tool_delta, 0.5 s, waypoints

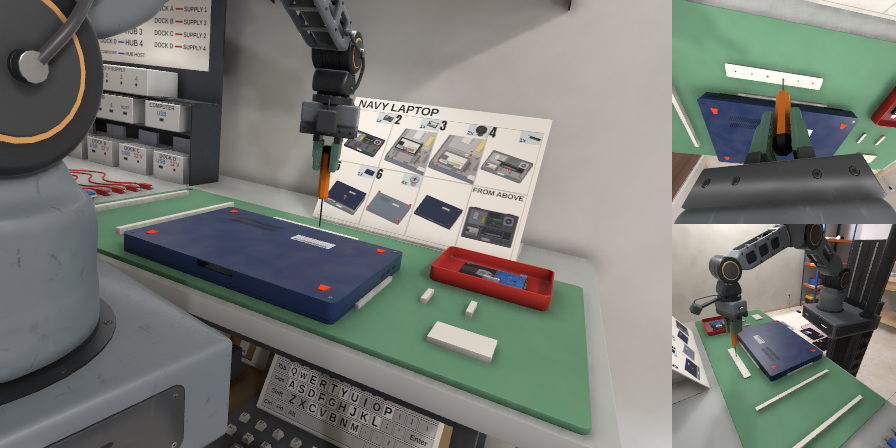R -5 114 800, 0 100 0, 99 0 -14, 18. Base. Camera 257, 3 27 96, 99 -12 0

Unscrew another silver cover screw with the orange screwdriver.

R500500504500500500491 B500500500
